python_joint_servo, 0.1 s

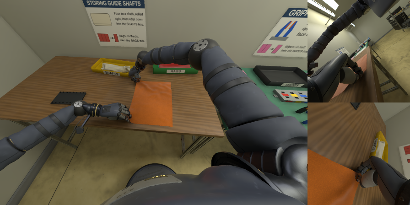R joints 98 9 -128 55 -62 35 153, 710 -60 871, 15 -25 -96, 53 84 -14, 0, tips 15 44 122, 21 58 125, 4 57 124, -13 55 122, -28 57 110. L joints 55 49 -76 100 141 -52 -92, 415 47 874, -9 -59 -81, 23 77 -59, 0, tips 10 -42 124, 21 -47 125, 4 -56 127, -13 -50 122, -28 -52 110. Torso joints 656. Base. Head -15 52. Camera 123 -19 1360, 59 -16 -79, -26 -97 0
right.servo_j([1.712, 0.161, -2.229, 0.954, -1.076, 0.604, 2.677])
right.gripper.move(0.000)
right.move_thumb(0.015, 0.044, 0.122)
right.move_index(0.021, 0.058, 0.125)
right.move_middle(0.004, 0.057, 0.124)
right.move_ring(-0.013, 0.055, 0.122)
right.move_little(-0.028, 0.057, 0.110)
left.servo_j([0.953, 0.850, -1.319, 1.744, 2.454, -0.909, -1.602])
left.gripper.move(0.000)
left.move_thumb(0.010, -0.042, 0.124)
left.move_index(0.021, -0.047, 0.125)
left.move_middle(0.004, -0.056, 0.127)
left.move_ring(-0.013, -0.050, 0.122)
left.move_little(-0.028, -0.052, 0.110)
torso.move(0.656)
base.move(0.000, 0.000, 0.000)
head.move(-0.263, 0.908)

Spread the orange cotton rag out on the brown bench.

right.servo_j([1.709, 0.146, -2.226, 0.938, -1.074, 0.610, 2.679])
right.gripper.move(0.021)
right.move_thumb(0.015, 0.026, 0.125)
right.move_index(0.021, 0.067, 0.125)
right.move_middle(0.004, 0.066, 0.125)
right.move_ring(-0.013, 0.063, 0.122)
right.move_little(-0.028, 0.067, 0.110)
left.servo_j([0.957, 0.852, -1.317, 1.748, 2.454, -0.910, -1.596])
left.gripper.move(0.010)
left.move_thumb(0.016, -0.030, 0.125)
left.move_index(0.021, -0.063, 0.126)
left.move_middle(0.004, -0.063, 0.126)
left.move_ring(-0.013, -0.061, 0.122)
left.move_little(-0.028, -0.061, 0.110)
head.move(-0.261, 0.906)
